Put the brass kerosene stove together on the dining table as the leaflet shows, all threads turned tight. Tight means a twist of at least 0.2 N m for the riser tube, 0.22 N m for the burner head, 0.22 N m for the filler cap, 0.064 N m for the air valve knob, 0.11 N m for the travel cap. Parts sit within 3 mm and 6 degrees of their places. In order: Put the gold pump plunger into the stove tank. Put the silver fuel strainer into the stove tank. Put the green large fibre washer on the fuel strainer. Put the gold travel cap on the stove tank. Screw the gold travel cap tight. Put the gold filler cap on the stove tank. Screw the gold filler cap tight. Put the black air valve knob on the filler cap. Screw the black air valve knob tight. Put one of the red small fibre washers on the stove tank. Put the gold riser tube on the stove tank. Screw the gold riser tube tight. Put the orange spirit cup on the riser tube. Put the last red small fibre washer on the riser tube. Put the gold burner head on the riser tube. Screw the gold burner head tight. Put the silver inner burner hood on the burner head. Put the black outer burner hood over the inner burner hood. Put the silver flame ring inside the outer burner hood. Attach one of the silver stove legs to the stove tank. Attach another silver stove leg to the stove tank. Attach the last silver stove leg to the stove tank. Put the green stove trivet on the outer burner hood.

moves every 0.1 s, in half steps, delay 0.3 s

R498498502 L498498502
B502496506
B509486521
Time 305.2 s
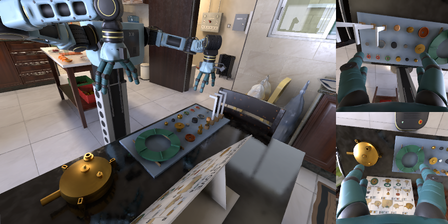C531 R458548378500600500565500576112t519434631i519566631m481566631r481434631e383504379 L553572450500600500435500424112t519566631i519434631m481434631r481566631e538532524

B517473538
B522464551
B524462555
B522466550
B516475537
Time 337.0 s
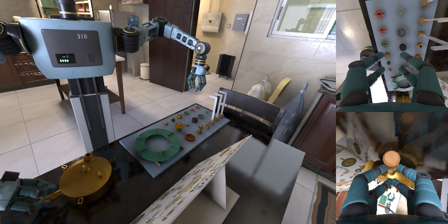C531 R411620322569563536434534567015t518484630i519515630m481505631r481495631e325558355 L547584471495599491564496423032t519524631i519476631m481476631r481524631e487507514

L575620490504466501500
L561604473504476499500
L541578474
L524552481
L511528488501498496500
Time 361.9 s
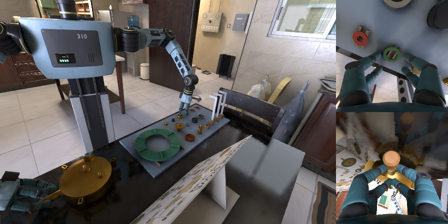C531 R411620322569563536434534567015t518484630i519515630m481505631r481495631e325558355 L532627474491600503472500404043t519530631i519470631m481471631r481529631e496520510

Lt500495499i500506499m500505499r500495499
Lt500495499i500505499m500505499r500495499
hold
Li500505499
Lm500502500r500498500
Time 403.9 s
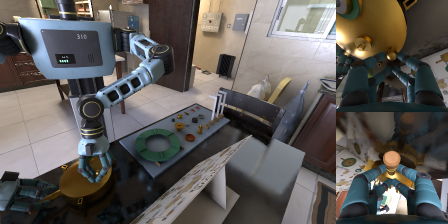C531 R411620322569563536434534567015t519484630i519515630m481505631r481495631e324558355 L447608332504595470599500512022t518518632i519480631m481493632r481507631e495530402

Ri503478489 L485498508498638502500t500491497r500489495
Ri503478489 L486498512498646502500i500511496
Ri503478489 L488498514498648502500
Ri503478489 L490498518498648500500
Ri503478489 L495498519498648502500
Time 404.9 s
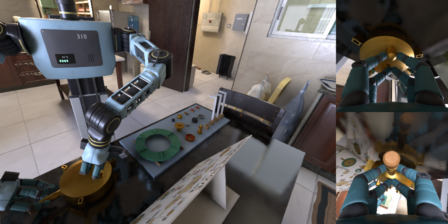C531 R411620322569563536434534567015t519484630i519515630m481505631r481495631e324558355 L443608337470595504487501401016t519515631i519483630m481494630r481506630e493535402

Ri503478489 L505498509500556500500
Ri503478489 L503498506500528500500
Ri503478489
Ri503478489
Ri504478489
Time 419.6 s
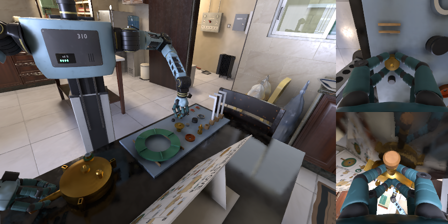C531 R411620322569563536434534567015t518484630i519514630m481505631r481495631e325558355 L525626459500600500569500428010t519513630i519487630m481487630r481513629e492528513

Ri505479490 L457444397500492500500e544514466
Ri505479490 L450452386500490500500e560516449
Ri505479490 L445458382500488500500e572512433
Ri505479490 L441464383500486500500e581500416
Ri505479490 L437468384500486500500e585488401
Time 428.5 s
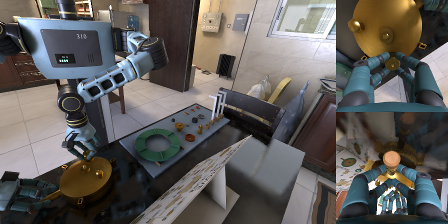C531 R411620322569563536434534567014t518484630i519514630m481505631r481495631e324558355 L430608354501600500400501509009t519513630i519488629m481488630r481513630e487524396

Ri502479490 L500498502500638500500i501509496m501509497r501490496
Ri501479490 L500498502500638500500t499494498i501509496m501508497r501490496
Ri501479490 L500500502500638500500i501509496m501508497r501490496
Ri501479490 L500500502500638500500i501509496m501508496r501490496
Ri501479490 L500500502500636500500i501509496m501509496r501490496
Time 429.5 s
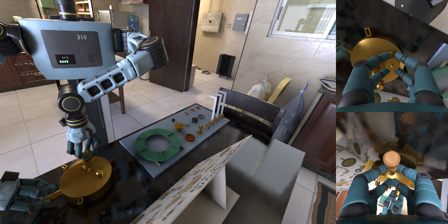C531 R411620322569563536434534567014t518484630i519514630m481505631r481495631e324559355 L430608354500600500549500587009t519513630i519488629m481488630r481513630e487524396

L500500502500498500500t500503500i500497500m500497500r500503500
L500500502500476500500
L503498504500452500500
L503498504500420500500
L503498504500388500500
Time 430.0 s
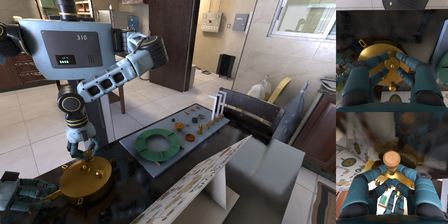C531 R411620322569563536434534567014t518484630i519514630m481505631r481495631e324559355 L430608354500600500573500568015t519516630i519485630m481486630r481516630e487523396

L500498502500368500500
L500500502498358500500
L501500504498354500500t500501500i500499500m500498500r500501500
L501500504500352500500i500498500e502498502
L501498504500352500500t500502500m500497500
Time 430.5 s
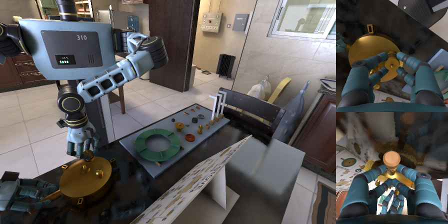C531 R411620322569563536434534567014t518484630i519514630m481505631r481495631e324559355 L430608354500600500521500598017t519517630i519484630m481485630r481517630e487524396

L500498502500354500500i500498501m500498501r500501501
L500498502500354500500t500502501i500498501m500498501r500501501
L500500502500354500500m500498501r500502501
L503500504500352500500
L503500504500352500500
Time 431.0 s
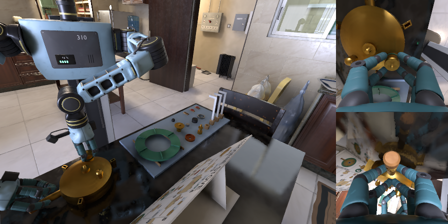C531 R411620322569563536434534567014t518484630i519514630m481505631r481495631e324559355 L430608354500600500424500565020t519519630i519482630m481482630r481518630e487524396

L501498504500352498500
L500498502500354498500i500499500
L500498502500354498500
L500500502498354500500e500498500
L501500504498352500500
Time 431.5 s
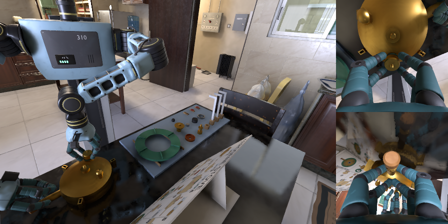C531 R411620322569563536434534567014t518484630i519514630m481505631r481495631e324559355 L430608354500600501407500464023t519520631i519481631m481480631r481520631e487525396

L501498504500352500500
L502498502500352500500
L502498502500354500500
L500500502500354500500
L501500504500354500500
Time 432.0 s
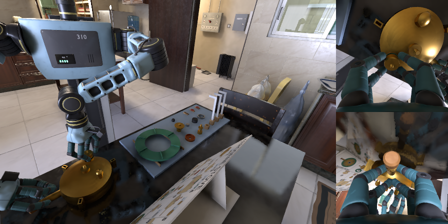C531 R411620322569563536434534567014t518484630i519514630m481505631r481495631e324558355 L430608354500600500487500401024t519520631i519480631m481480631r481520631e487525396

L501500504500352500500
L501498504500354500500
L500498502500370500500
L500498502500394500500t500497500i500502500m500502500r500497500e498500498
L500500502500426500500t500495500i500504500m500505500r500495500
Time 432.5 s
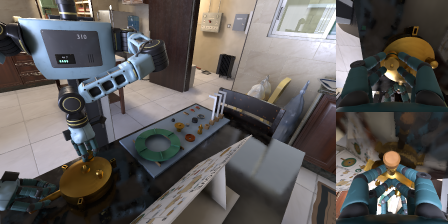C531 R411620322569563536434534567014t518484630i519514630m481505631r481495631e324558355 L430608354500600500581500442024t519520631i519480631m481480631r481520631e488526397

L500500502500456500500t500495500r500495500
Lt500494500i500504500m500505500r500495500
L502498502500492500500t500494500i500504500m500505500r500494500
Lt500500499i500504500m500505500r500499499
Lt500498499i500501500m500501500r500498499
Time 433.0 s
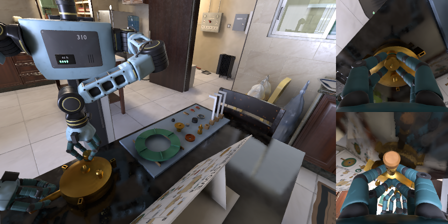C531 R411620322569563536434534567014t518484630i519514630m481505631r481495631e324559355 L430608354500600500600500510017t519516631i519483631m481484631r481516631e488526397

Lt500495497i500506497m500506497r500493497
Lt500491497i500510496m500510496r500488496
L501498504500508500500t500490497i500513495m500512495r500486495
L501498504500530500500r500489495
L501498504500558500500t499493497i500511495r500491496
L501498504500594500500t499495498i500509497m500507497r500494498
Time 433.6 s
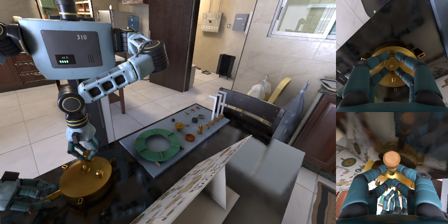C531 R411620322569563536434534567014t518484630i519514630m481505631r481495631e324559355 L430608354500600500599500513011t519513631i519485631m481488631r481512631e488527397

L501498504500622502500
L501498504500640502500t499494498i500509496m500508496r500492497
L501498504500646500500i500511496m500509496r500490496
L501498504498648500500t499493497i500512495m500510495e498492498
L501498504498648500500
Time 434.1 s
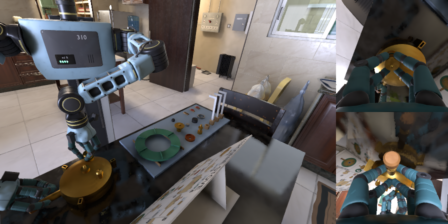C531 R411620322569563536434534567014t518484630i519514630m481505631r481495631e324559355 L430608354500600500594500466009t519511630i519486630m481489630r481511631e488526397

L501498504500650500500
L500498502500650500500
L502498502500648500500
L502498502500648500500
L502498502500648500500
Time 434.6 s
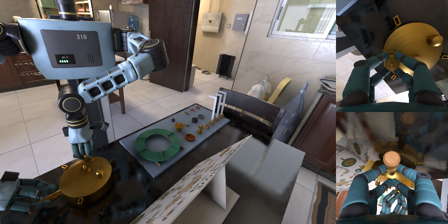C531 R411620322569563536434534567014t518484630i519514630m481505631r481495631e324558355 L430608354500600500515500401008t519511630i519487630m481489630r481511630e488525397

L502498502500648500500e500492500
L502498502500648502500
L500498502500650502500
L500498502500650500500
L500498502498650500500
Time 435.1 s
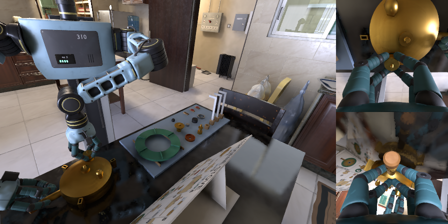C531 R411620322569563536434534567014t518484630i519514630m481505631r481495631e324558355 L430608354500600501419501441008t519511630i519487630m481489630r481511630e487525396

L500498502498648500500
L500498502500648500500
L500498502500648500500e498496498
L500498500500648500500
Ri499479490 L500498502500648500500
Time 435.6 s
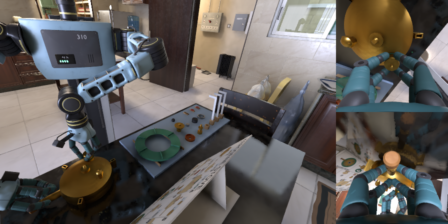C531 R411620322569563536434534567014t518484630i519514630m481505631r481495631e324558355 L430608354500600500410500544008t519511630i519487630m481489630r481511630e487524396

Rt501513494i499479490 L500498502500648500500
Ri499479490 L500498502500650500500
Ri499479490 L500498502500642500500
Rt500513495i499479490 L500498502500620500500e498492498
Ri499479490 L500498502500592500500t499496498i500508497m500506497r500494497
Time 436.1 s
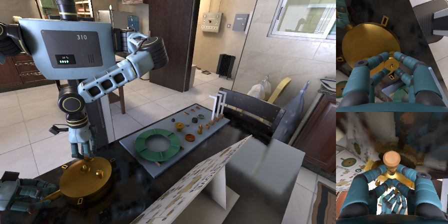C531 R411620322569563536434534567014t518484630i519514630m481505631r481495631e324559355 L430608354500600500497500600008t519511630i519487630m481489630r481511630e487524396

Ri499479490 L500498502500558500500t500499500i500502500m500502500r500499500
L500498502500530500500t500501500i500498500m500498500r500502500
L500498502500506500500t500503500i500496500m500496500r500503500
L500498502500488500500t500507500i500494500m500493500r500507500
L500498502500464500500t499508500i500493500m500492500r500508500
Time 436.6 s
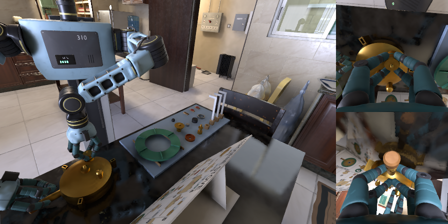C531 R411620322569563536434534567014t519484630i519514630m481505631r481495631e324559355 L430608354500600500571500571009t519511630i519486630m481489630r481511630e487523396

L501500504500438500500t499508500r500508500
L501500504500404500500t499503500i500499500r500504500
L501500504500378500500r500501500
L500498502500362500500r500499500
L500498502500356500500m500500501
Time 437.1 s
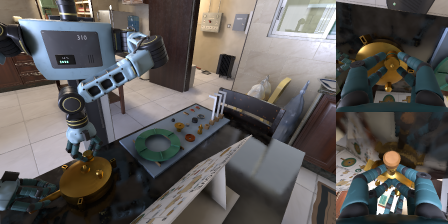C531 R411620322569563536434534567014t519484630i519514630m481505631r481495631e324559355 L430608354500600500561500579025t519520631i519479631m481481630r481520631e487523396

L500498502500352500500
L500498502500352500500
L500500502500352500500
L501500504500354500500
L503500504500354500500
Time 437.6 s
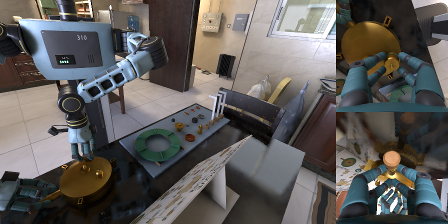C531 R411620322569563536434534567014t519484630i519514630m481505631r481495631e324559355 L430608354500600500469500595025t519521631i519480631m481479631r481520631e487524396

L503498504500354498500e500498500
L500498502500352498500
L500498502500352498500
L500500502500352500500
L501500504498354500500
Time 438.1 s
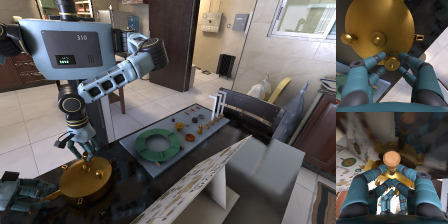C531 R411620322569563536434534567014t519484630i519514630m481505631r481495631e324559355 L430608354500600501402500518025t519521631i519480631m481480631r481520631e487525396

L501500504498354500500
L500498502500354500500
L500498502500352500500
L500498502500352500500
L500498502500352500500e498502500
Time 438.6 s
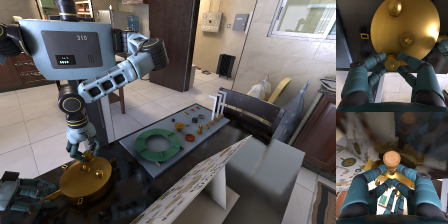C531 R411620322569563536434534567014t519484630i519514630m481505631r481495631e324559355 L430608354500600500438500422025t519521631i519480631m481480631r481520631e487525396

L500500502500354500500
L500500502500354500500
L501500504500354500500
L501498504500352500500e500506500
L501500504500360500500
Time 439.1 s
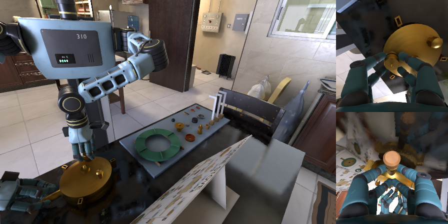C531 R411620322569563536434534567014t519484630i519514630m481505631r481495631e324558355 L430608354500600500540500408025t519521631i519480631m481480631r481520631e488526397

L500498502500382500500
L500498502500410500500t500496501i500504501m500506500r500496501
L502498502500442500500
L502500502500468500500t500496500i500504500r500496500
Lt500494500i500505500m500506500r500494500
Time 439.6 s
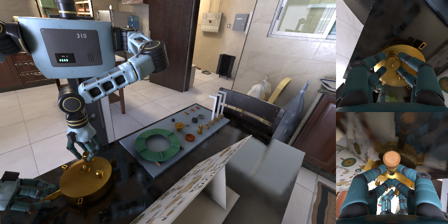C531 R411620322569563536434534567014t519484630i519514630m481505631r481495631e324558355 L430608354500600500599500486025t519521631i519480631m481480631r481520631e488527397

Lt500494500i500505500m500501500r500494500
Lt500499500i500505500
Lt500498499i500502499m500504499r500498499
Lt500495498i500507497m500510497r500494497
Lt500491497i500511495m500514495r500489495
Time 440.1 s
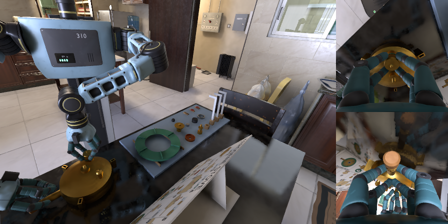C531 R411620322569563536434534567014t519484630i519514630m481505631r481495631e324558355 L430608354500600500599500513013t519514632i519485632m481485632r481514632e488527397

L500498502500516500500t500492497m500512495r500490496
L500498502500542500500t500494498i500509497m500509496r500492497
L500498502500578500500r500492497
L501498504500610500500e498492498
L501498504500632502500t499494497i500510496m500510496r500491496
L501498504500644502500t499493497i500511495m500511495r500490495
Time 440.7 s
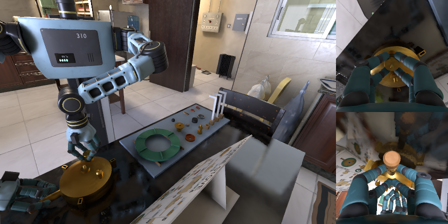C531 R411620322569563536434534567014t519484630i519514630m481505631r481495631e324558355 L430608354500600500600500499009t519512631i519487631m481488631r481512631e488527397

L501498504500648500500i500512495m500512495r500488495
L501498504498648500500
L500498502498648500500t499493497m500512495
L500498502500648500500
L502498502500650500500
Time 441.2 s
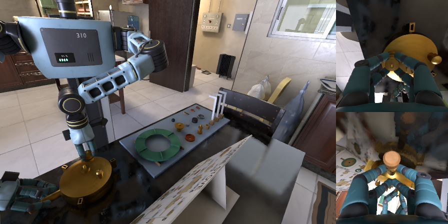C531 R411620322569563536434534567014t519484630i519514630m481505631r481495631e325558355 L430608354500600500555501417008t519512630i519487631m481489631r481511630e488526397

L502498502500650500500
L502498502498648500500
L502498502498648500500
L500498502500648500500
L500498502500648500500e493490495
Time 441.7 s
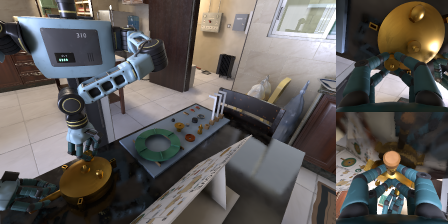C531 R411620322569563536434534567014t519484630i519514630m481505631r481495631e325558355 L430608354500600501452501413008t519512630i519487631m481489631r481511630e487526396

L500498502500648500500
L500498502500648502500
L500498502500650502500
L500498502500650500500
L500498502500648500500
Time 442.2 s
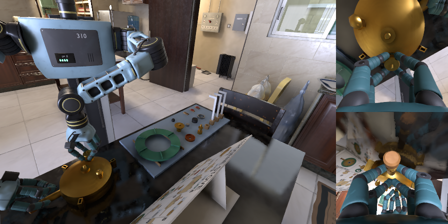C531 R411620322569563536434534567014t519484630i519514630m481505631r481495631e324558355 L430608354501600500400501502008t519512630i519487631m481489631r481511630e487524396

L500498502500648500500
L500498502500648500500
L500498502500648502500
L500498502500648500500
L500498502500648500500
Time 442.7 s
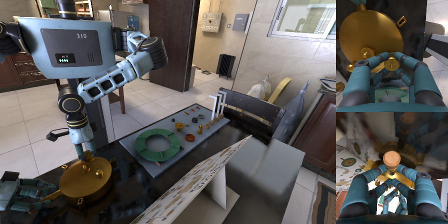C531 R411620322569563536434534567014t519484630i519514630m481505631r481495631e324558355 L430608354501600500455500589008t519512630i519487631m481489631r481511630e487524396

L500498502500632500500
L500498502500608500500
L500498502500574500500t499495498i500509496m500509496r500492496
L500498502500544500500t499501500i500502499m500501499r500500499
L500498502500518500500t499507500i500494500m500493500r500507500
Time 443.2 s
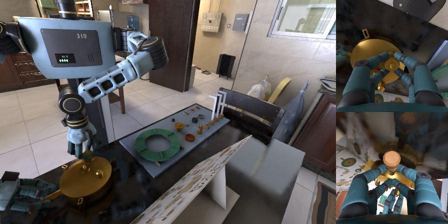C531 R411620322569563536434534567014t519484630i519514630m481505631r481495631e324558355 L430608354500600500554500584008t519512630i519487631m481489631r481511630e487524396

L500498502500498500500t500508501i500493501m500492501r500508501
L501498504500476500500t500507501i500492501m500491501r500508501
L501498504500454500500i500495500m500494500e498496498
L501498504500422500500t500501500i500498500m500498500r500502500
L500498502500392500500
